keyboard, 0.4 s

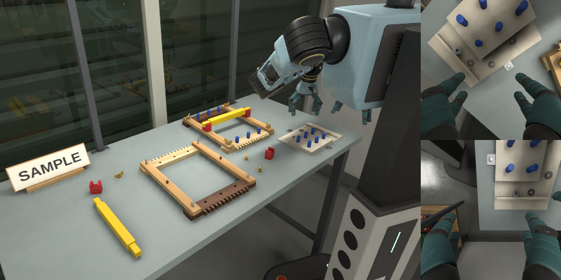R 565 534 1122, 0 100 0, -66 0 75, 112, tips 19 -66 131, 19 66 131, -19 65 131, -19 -65 131. L 397 551 1194, 0 100 0, -100 0 -6, 83, tips 19 48 131, 19 -51 131, -19 -51 131, -19 51 131. Base. Camera 641, 0 50 86, 100 -1 0

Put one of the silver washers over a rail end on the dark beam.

R> a7 r1 w21 x27 thumb 0 17 0 index 0 -17 1 middle 0 -15 0 ring 0 15 0 L> a2 f27 q4 x42 thumb 0 -17 -20 index 0 18 -19 middle 0 18 -19 ring 0 -18 -19
